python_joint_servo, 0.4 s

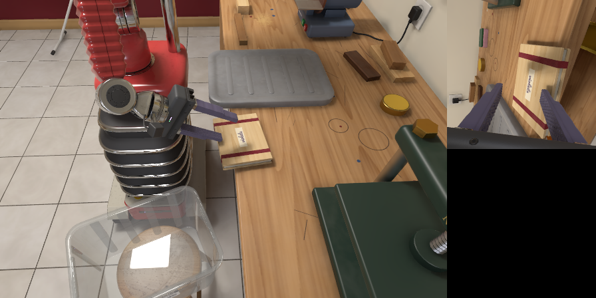R joints -12 25 117 72 64 -47, 462 331 932, -12 85 -51, 7 -50 -86, 66. Camera 968 302 1470, -63 3 -78, 5 100 1
arm.servo_j([-0.204, 0.438, 2.038, 1.265, 1.124, -0.812])
arm.gripper.move(0.066)

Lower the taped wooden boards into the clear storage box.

arm.servo_j([-0.080, 0.663, 2.032, 1.404, 1.382, -1.110])
